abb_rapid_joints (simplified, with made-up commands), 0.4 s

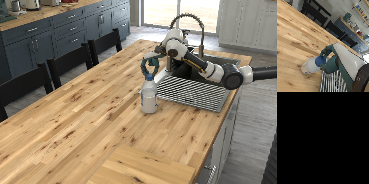R joints 80 15 47 -20 -92 34, 658 -459 1132, 4 -2 -100, 59 -81 4, 23, tips 9 31 122, 25 70 125, 6 68 122, -10 41 60, -22 40 54. Torso joints 311. Camera 1082 724 1710, -26 -84 -48, -96 30 -1
MoveAbsJ [80.3,15.2,46.8,-20.0,-91.6,34.1], v10, fine, tool0;
g_MoveTo 23.0;
Set_thumb [9.0,31.0,122.0];
Set_index [25.3,70.3,125.1];
Set_middle [5.8,67.7,122.4];
Set_ring [-10.0,41.5,59.8];
Set_little [-21.7,40.2,54.1];
Set_torso [310.7];

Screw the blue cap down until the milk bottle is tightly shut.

MoveAbsJ [83.1,13.3,35.4,-26.6,-91.5,47.1], v150, fine, tool0;
g_MoveTo 27.1;
Set_thumb [15.0,27.6,123.9];
Set_index [23.5,67.9,125.2];
Set_middle [5.7,70.5,124.4];
Set_ring [-10.4,41.2,60.1];
Set_little [-20.8,40.2,54.3];
Set_torso [309.7];
